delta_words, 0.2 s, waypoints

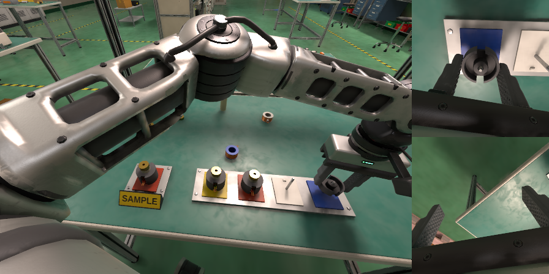R 469 120 -60, -1 100 0, -82 -1 58, 110. L 291 345 201, 0 100 0, -95 0 30, 48. Base. Head 24 45. Camera 401, 0 70 71, 100 0 0

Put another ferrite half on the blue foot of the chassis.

R right 0 L down 6 away 1 tipaway 0 close 4 B500500500 E499500
